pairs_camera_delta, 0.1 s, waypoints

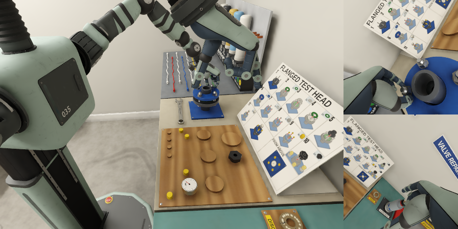R 89 -51 307, 5 81 59, 99 3 -13, 61, tips 13 -11 103, 13 89 104, 5 37 62, -9 34 56. L 204 -145 952, 7 80 59, -97 -8 21, 12, tips 13 -21 104, 13 -56 105, 5 -36 62, -8 -34 55. Base. Camera 573, -6 -80 -59

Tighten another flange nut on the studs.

R: position x=+0 y=+0 z=+0 grip=-1 thumb thumb_x=+0 thumb_y=+0 thumb_z=+0 index index_x=+0 index_y=-1 index_z=+1 middle middle_x=+0 middle_y=+0 middle_z=+1 ring ring_x=+0 ring_y=+0 ring_z=+0 | L: position x=-1 y=+0 z=-1 rotation rx=-0.2 ry=-0.8 rz=-0.4 grip=-12 thumb thumb_x=+2 thumb_y=-22 thumb_z=-7 index index_x=+3 index_y=+22 index_z=-8 middle middle_x=+0 middle_y=+0 middle_z=-2 ring ring_x=+0 ring_y=+0 ring_z=-1 | base forward=+0 left=+0 turn_left=+0.0
